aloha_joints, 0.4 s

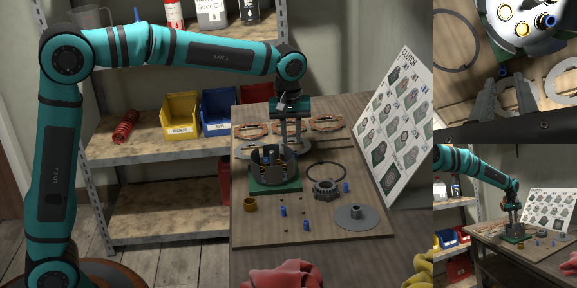R joints -5 14 96 0 70 -65, 778 64 93, -1 0 -100, -94 33 1, 26. Camera 402 -1146 793, 12 87 -48, 97 -20 -13
[-0.090, 0.243, 1.678, -0.001, 1.224, -1.141, 0.24]

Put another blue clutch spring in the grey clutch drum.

[-0.093, 0.265, 1.701, -0.005, 1.173, -1.040, 0.24]
